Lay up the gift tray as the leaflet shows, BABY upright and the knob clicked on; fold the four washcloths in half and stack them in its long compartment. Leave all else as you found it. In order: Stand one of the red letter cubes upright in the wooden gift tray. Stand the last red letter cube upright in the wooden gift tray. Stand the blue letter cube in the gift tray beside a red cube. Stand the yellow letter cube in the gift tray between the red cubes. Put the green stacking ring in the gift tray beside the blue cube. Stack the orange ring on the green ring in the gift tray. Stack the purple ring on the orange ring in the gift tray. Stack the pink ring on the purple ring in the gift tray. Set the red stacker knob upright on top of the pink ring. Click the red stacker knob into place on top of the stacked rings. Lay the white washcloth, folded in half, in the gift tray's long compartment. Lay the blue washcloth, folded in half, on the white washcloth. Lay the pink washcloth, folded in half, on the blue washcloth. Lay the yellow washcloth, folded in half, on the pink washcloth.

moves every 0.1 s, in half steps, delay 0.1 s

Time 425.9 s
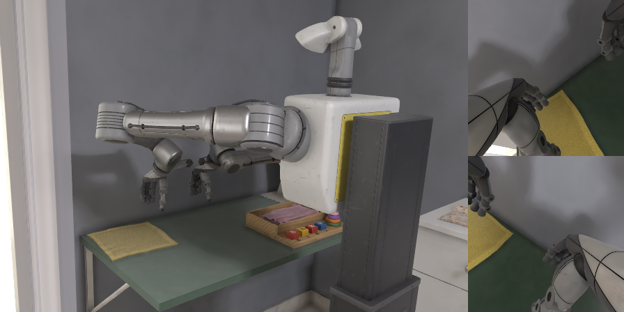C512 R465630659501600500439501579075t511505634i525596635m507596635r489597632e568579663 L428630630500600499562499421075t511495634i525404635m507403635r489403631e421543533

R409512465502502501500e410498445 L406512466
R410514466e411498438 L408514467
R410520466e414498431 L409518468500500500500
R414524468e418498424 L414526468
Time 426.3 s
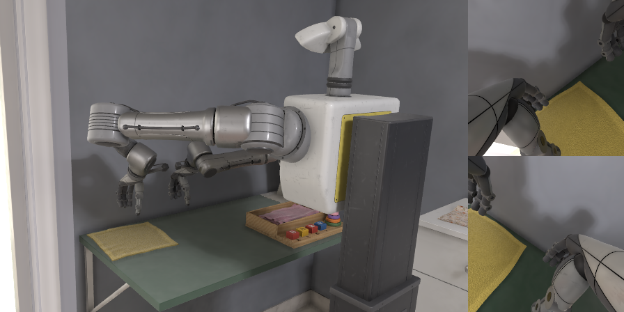C512 R446633652501600500439501579075t511505634i525596635m507596635r489597632e549579652 L408633623500600500561500421075t511495634i525404635m507403635r489403631e419543524

R425540473e427504420 L423542472
R439560477e437512415 L437558476
R459574487e453522420 L460574485
R476578493e465520431 L477578491
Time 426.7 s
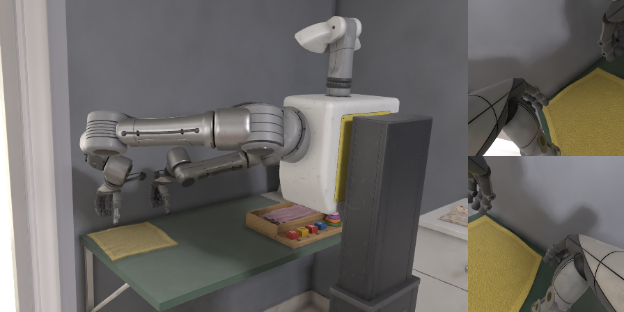C512 R431640646502600500439501579075t511505634i525596635m507596635r489597632e533579636 L393640618501600500561499420075t511495634i525404635m507403635r489403631e419549522

R492572498e474514447 L491572495
R498558499e477508453 L498560499
R502544501e483506459 L503544499
R503530499e486506466 L506532499
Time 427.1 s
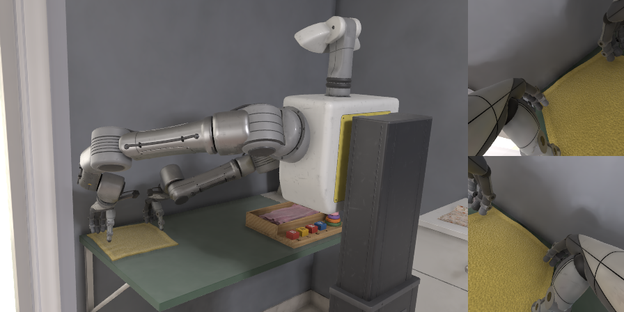C512 R425655645501600500439501579075t511505634i525596635m507596635r489597632e528582625 L387655616501600500561499420075t511495634i525404635m507403635r489403631e421559524

R504514500e490504478 L504514498
R506504499
hold
hold
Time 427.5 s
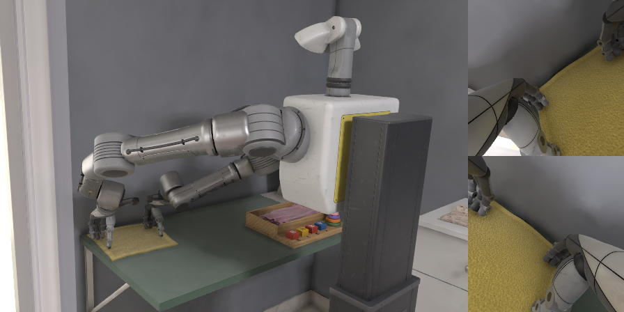C512 R425661645500600500439500579075t511505634i525596635m507596635r489597632e526582622 L387661616500600500561500421075t511495634i525404635m507403635r489403631e422562526

hold
hold
R507496500 L506498501
R512496500 L508498502
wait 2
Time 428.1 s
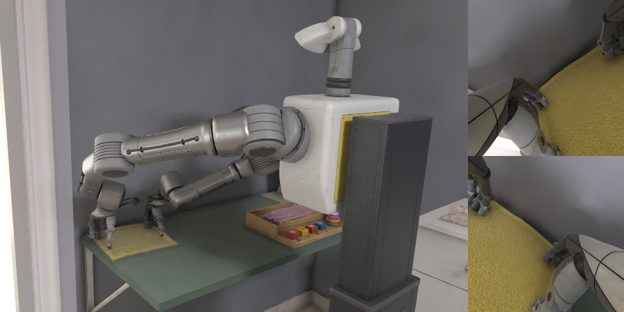C512 R425661645500600501439500579075t511505634i525596635m507596635r489597632e527582623 L387661616500600500561500420075t511495634i525404635m507403635r489403631e422563526

L506496499
hold
hold
R506498499 L504500500
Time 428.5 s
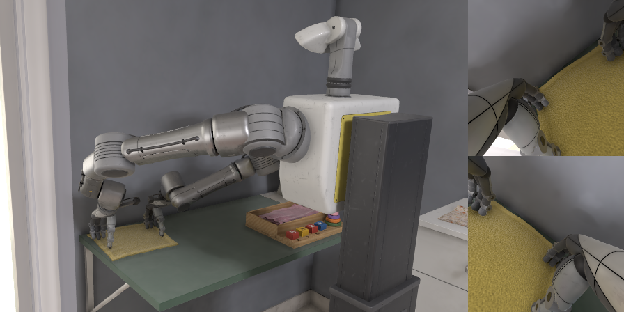C512 R426661645500600500439500579075t511505634i525596635m507596635r489597632e527583624 L388661616500600500561500420075t511495634i525404635m507403635r489403631e422562526

R506502499 L504506500
R506504499 L506508499
R504504500 L504508498
R504504500 L504510498
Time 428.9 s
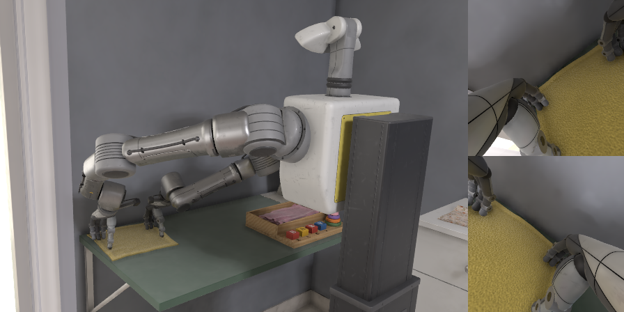C512 R426662645500600500439500579075t511505634i525596635m507597635r489597632e527583623 L387662617500600500561500420075t511495634i524404635m507404635r489403631e422563526

R506506499 L504508498
Rt500500499 L504506498
R504504500t500501499i500499500m500498500r500499500 Lt500499500i500501501m500501501r500501500
Rt500504500i500496500r500497500 Lt500496500i500503500r500504500
Rt501513500i499491500m500495500r500493500 L505506496t500488500i500507500m500503500r500507500
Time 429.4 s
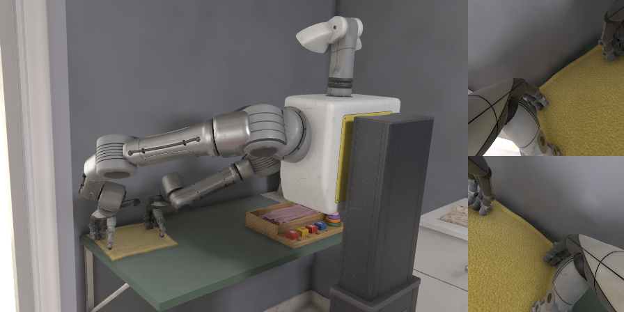C512 R426662645500600501439499579075t511505633i525596635m507596635r489596632e527583622 L387662617500600501561501421075t511496634i524405636m507404635r489403631e422564527

R506504499t501517500i499489500m500494500r500493500 Lt501480500i500511500m500505500
Rt501516500i499490500m500493500 Lt501477499i500513500m500508500r500504500
Rt500511500i500492500m500493500r500495500 Lt501481498i500512499m500509500r500504500
R506504499t500506500r500495500 L505506496t500489498i500507499r500504500
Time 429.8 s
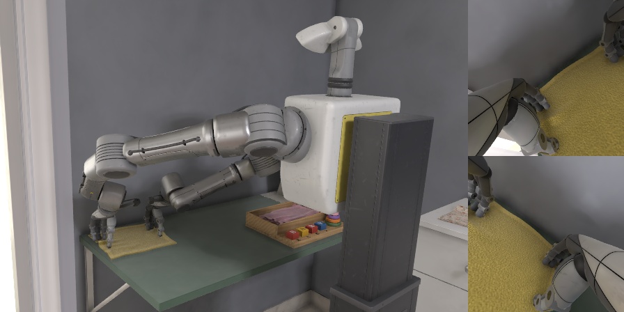C512 R426662645500600501439499579057t513516634i524588635m507592635r489589632e527583622 L388662617500600500561500420053t513481634i525414636m507409635r489410631e422564527

Rt499502500i500498500m500497500r500498500 Lt499499499i500501500m500503500r500502500
Rt499497500i500503500m500501500r500503500 Lt498510500i500494500m500499500r500497500
R506502499t499494500i500505500m500502500r500506500 Lt498514501i500491501m500498501r500495500
Rt499493499i500506500 Lt498515501m500497501
